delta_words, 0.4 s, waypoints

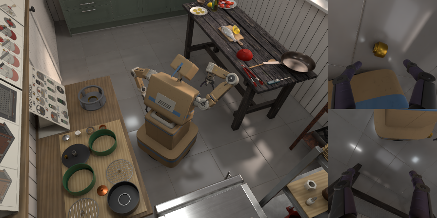R 434 1527 1519, 0 100 0, -80 0 61, 126, tips 0 -74 146, 0 74 147. L -110 2036 1697, 26 96 -6, 68 -14 72, 100, tips 0 58 146, 0 -58 147. Base. Camera 2148, 1 77 64, 100 -2 0

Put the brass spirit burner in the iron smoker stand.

R right 0 L right 1 down 17 near 1 tipnear 5 ccw 23 tipright 9 close 1t500500500i500500500 B500500500
